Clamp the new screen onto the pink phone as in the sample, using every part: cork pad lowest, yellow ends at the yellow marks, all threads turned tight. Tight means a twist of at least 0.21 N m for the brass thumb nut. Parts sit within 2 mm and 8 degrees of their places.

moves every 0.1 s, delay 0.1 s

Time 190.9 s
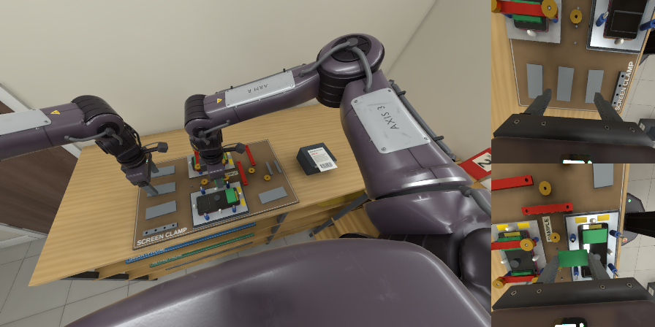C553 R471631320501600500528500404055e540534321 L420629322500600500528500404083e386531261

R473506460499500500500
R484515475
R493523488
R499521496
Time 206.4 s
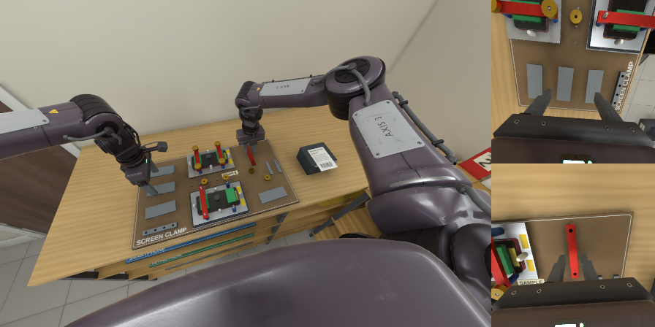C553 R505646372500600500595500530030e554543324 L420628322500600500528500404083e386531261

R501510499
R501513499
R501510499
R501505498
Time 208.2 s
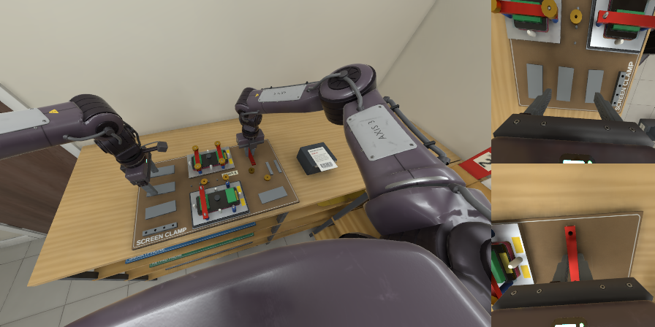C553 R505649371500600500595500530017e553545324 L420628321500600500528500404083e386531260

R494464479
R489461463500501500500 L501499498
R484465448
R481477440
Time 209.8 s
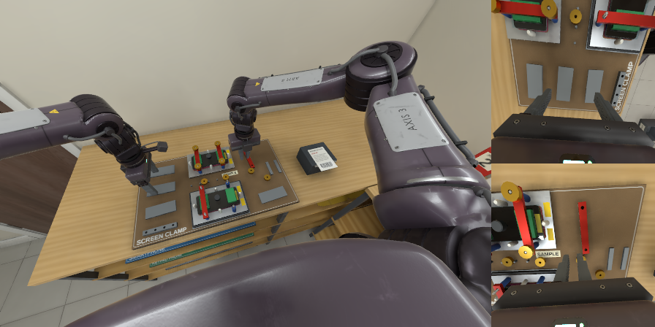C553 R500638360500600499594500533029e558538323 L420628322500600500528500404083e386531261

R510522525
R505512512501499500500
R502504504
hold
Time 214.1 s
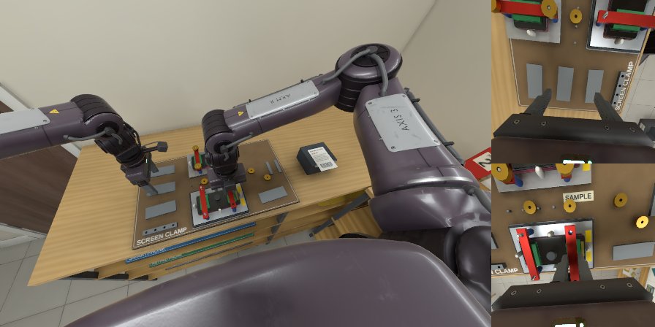C553 R486634315500600500596500528017e554537323 L420628322501600500528500404083e386531261

hold
hold
R502501499
hold
R501502499
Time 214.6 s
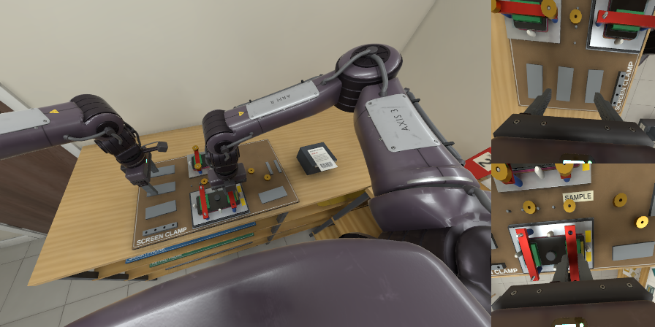C553 R486634315500600500596500528017e554537323 L420628322500600500528500404083e386531261

R501503499
R501504499
R501504499
R501503499
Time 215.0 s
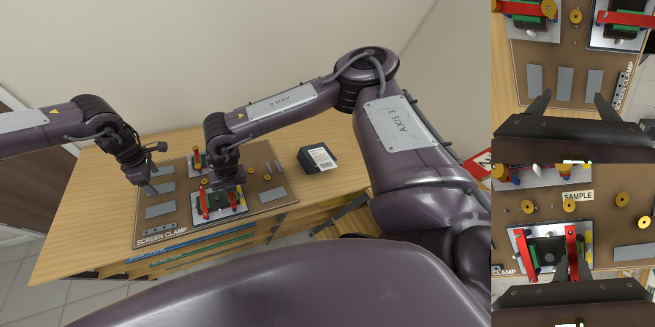C553 R486636315500600500596500528017e554538323 L420628322500600500528500404083e386531261

R501503499
R501503499
R501504500
R501504500
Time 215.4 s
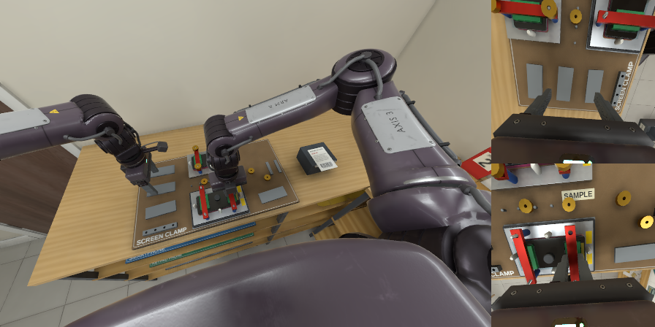C553 R487638315500600500596500528017e554540323 L420628322500600500528500404083e386531261

R502503500
R501502499
R499501498
R500501498
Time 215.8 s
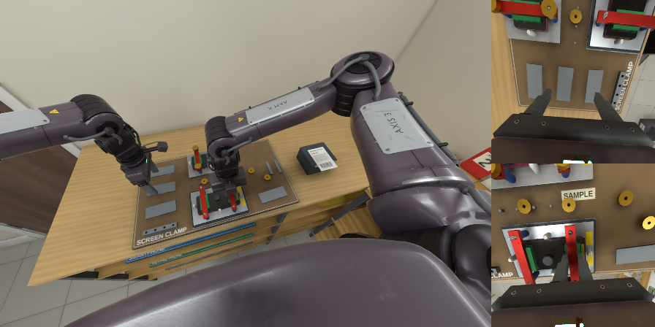C553 R486639315500600500596500528017e553540324 L420628322500600500528500404083e386531261

R503500498e501498500
R503499500e501498500
R501499501e499500500
R500500499e498500500
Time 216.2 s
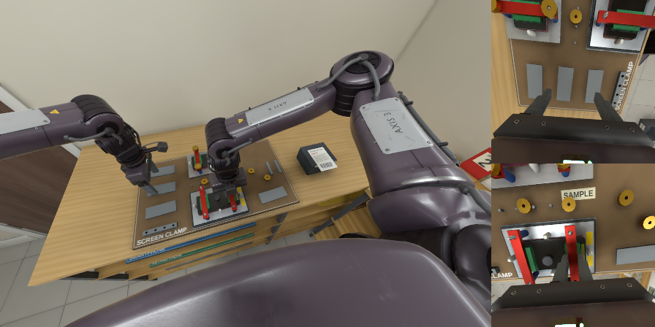C553 R486640315500600500596500528017e553540323 L420628322501600500528500404083e386531261

R500500497
R501500498
R501501499
hold
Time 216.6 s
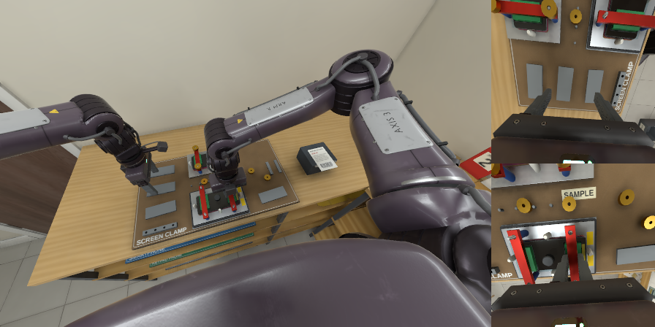C553 R486640315500600500596500528017e553540323 L420628322500600500528500404083e386531261

R501501500
hold
hold
R501500499500500500510
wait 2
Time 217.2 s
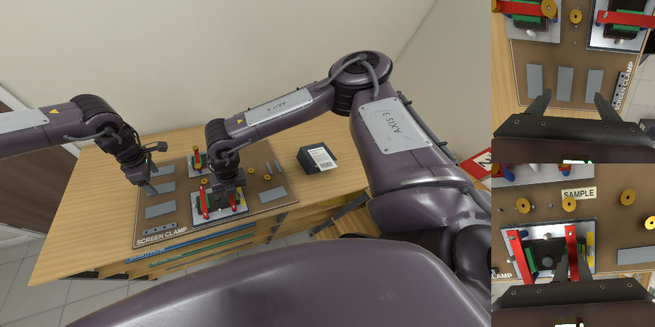C553 R486640315500600500596500528017e553540324 L420628322501600500528500404083e386531261

hold
R501499499 L502499499
R502496499 L505498500500498500500
R503490500 L510497502500494500460
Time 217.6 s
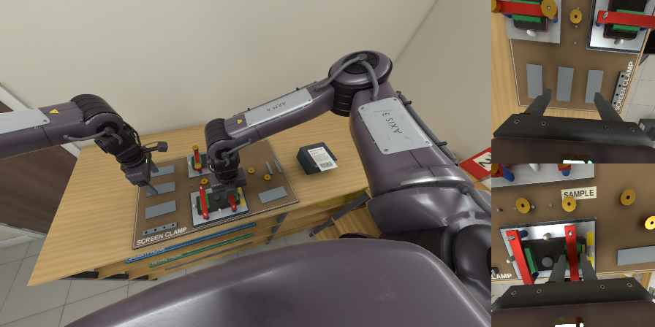C553 R486640315500600500596500528027e553540323 L420628322501600500528500404083e387531261

R509480501 L524497506500485500460
R517472503e517476495 L540497510500476500460
R532474506e530472492 L555498515500468501500
R545480508e544482490 L564499518500461500461e540503538
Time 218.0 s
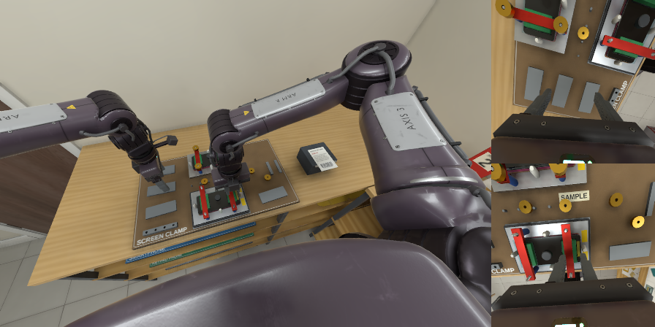C553 R492631316500600501596500528027e563531321 L433627326500600500554500416071e395532271

R554490510e552493487 L569501520500458500500e547503538
R557497510 L569504520500458500500e552505535
R548500508 L564515518500460500500e555511531
R536502506 L557526516500463500500e552523526
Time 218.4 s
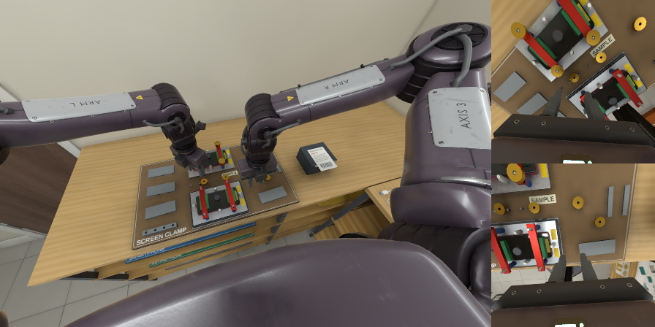C553 R514627321499600500596501528027e584529314 L462629335500600500593500464040e416535286

R521502504 L541533511501472500500e540530518
R509501501 L525535507501482500500e529529511
R502500499 L511526503501491499500e518521505
L503513500501497499500
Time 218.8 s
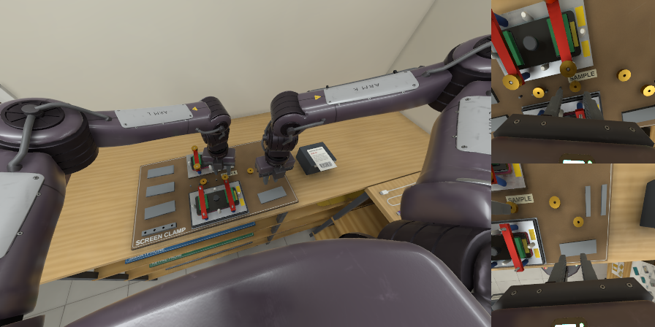C553 R523628322500600500596500528027e590530311 L479643339499600500600501500039e430546292

L499504499
L499501498500500500500
hold
hold
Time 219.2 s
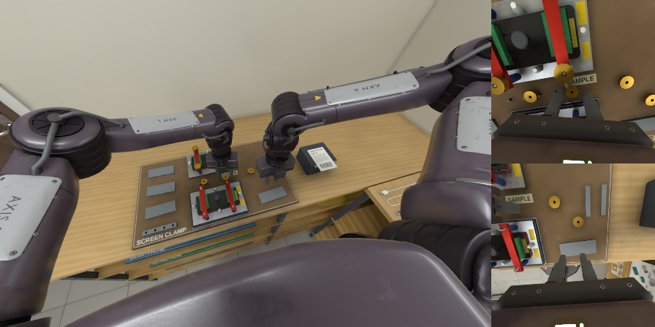C553 R523628322500600500596500528027e590531311 L479646340500600500600500502039e430547292

hold
hold
L498499498
R498499498 L497499498
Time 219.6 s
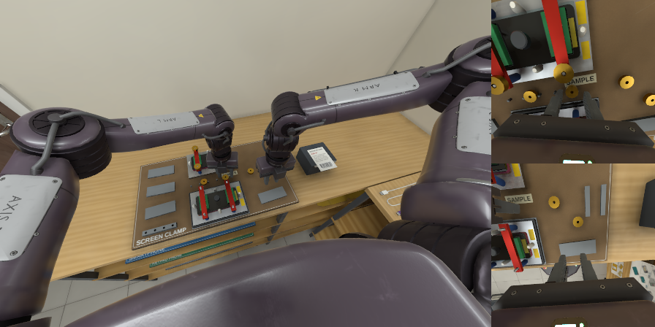C553 R523628323500600500596500528027e590531311 L479646339500600500600500501039e430547292

L497499498
R498499498
hold
L499499499
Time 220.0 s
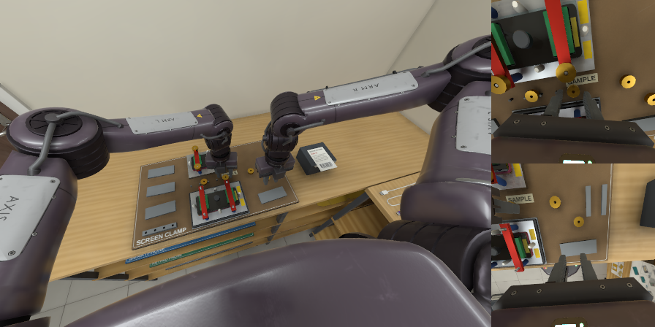C553 R522628322500600500596500528027e589530311 L478646339500600500600500501039e429547292

hold
L499500499
L499502499
L500507498
L500511498
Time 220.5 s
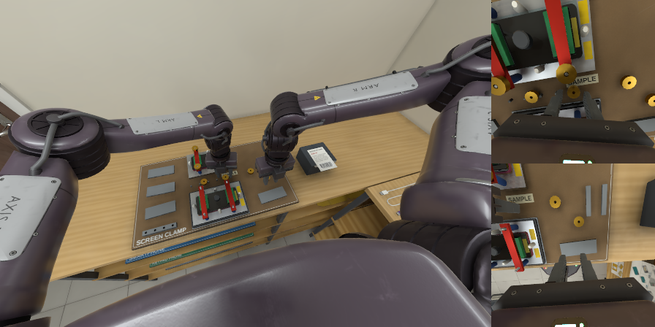C553 R522628322500600500596500528027e589530311 L478647339500600500600500502039e430548292

L499510499
L499507499
hold
L500500498
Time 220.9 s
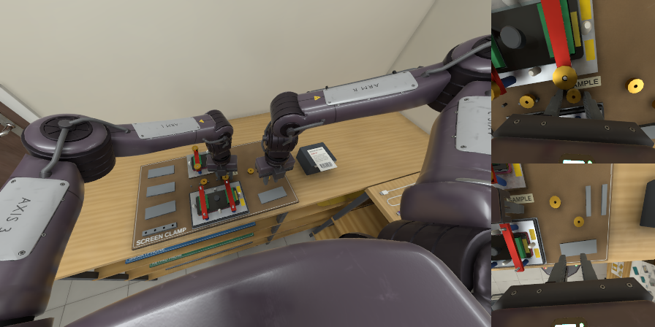C553 R522628322500600500596500528027e589530311 L478651339500600500600500501039e430550292

L500499498500500500461
hold
hold
hold
hold
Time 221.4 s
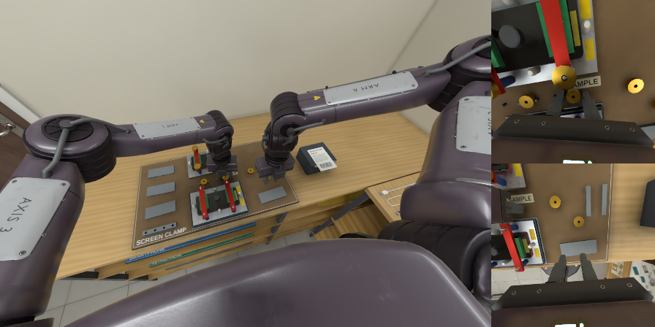C553 R522628322500600500596500528027e589530311 L479651339500600500600500501026e431550292

hold
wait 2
R500498500500498500500 L499495499
R500498502500493500500 L499489498
R500502506500482500500 L497476496
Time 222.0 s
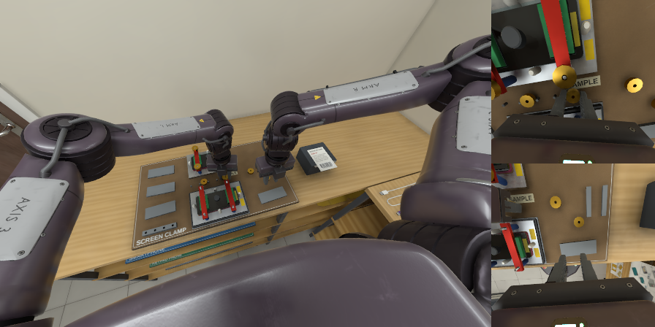C553 R522628323500600500594500533027e590530311 L478649339500600500600500501025e430549292

R499507511500470500512 L493465493
R499514515500459500500 L482463484e476477492
R500520518501451500500 L472467475e464477486
R500524520501448500500 L466479468e459485482
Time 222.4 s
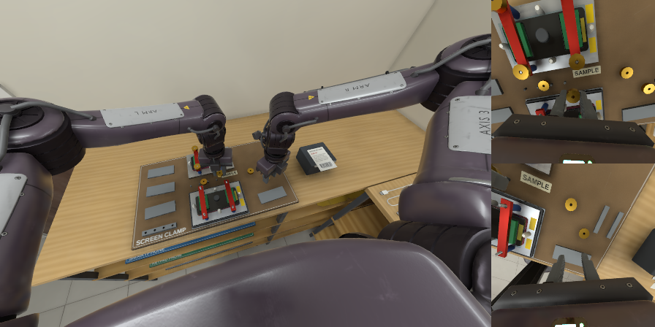C553 R522634330500600500560500580039e586531313 L471633333500600500600500501025e418539288

R500525519500448500500e488513509 L463492465e458493479
R500522517500455500500e492518508 L469500471e468499482
R500517513501464500500e494516506 L480504480e480502488
R501510508501477500500 L490504490e491503495
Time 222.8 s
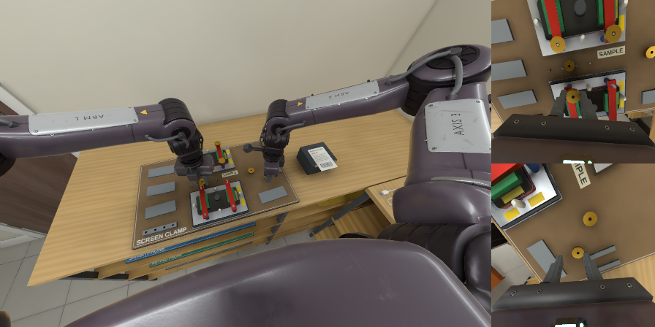C553 R523644338500600500496500600039e584537316 L459632321500600500600500501025e404537280

R501505503500489500500 L497502496500500500500e498502499
R500501500500496500500 L500501498
hold
hold
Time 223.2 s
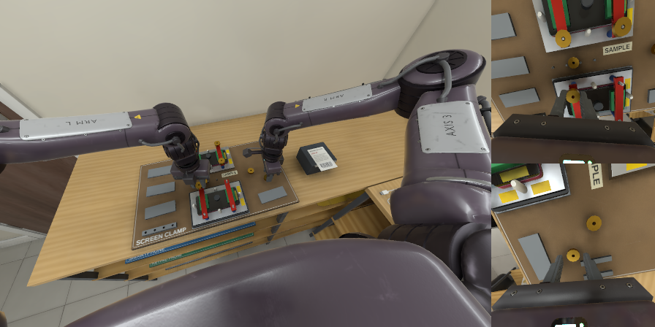C553 R523645339500600500485500599039e582537317 L458633321500600500600500502025e403538279

R500499499
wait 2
L501499499
R501499499
hold
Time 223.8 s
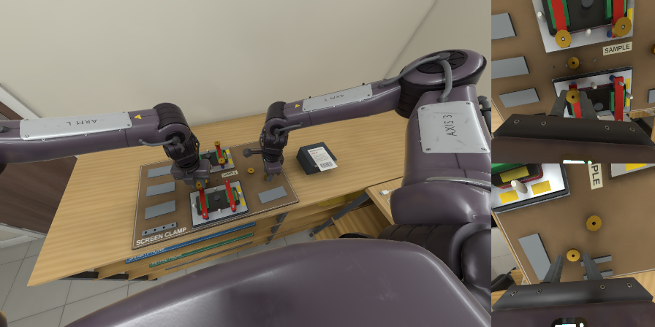C553 R523645339500600500486500599039e583537317 L458633321500600500600500502025e403538279

L500500499
hold
hold
R499500499
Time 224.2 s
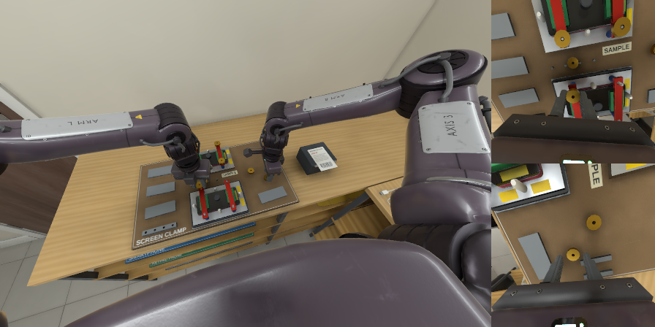C553 R523645339500600500486500599039e583537317 L458633321500600500600500502025e403538279

R499502499 L500500498
R499504498 L500501498
R499504498 L499502499
R499504499 L499502499
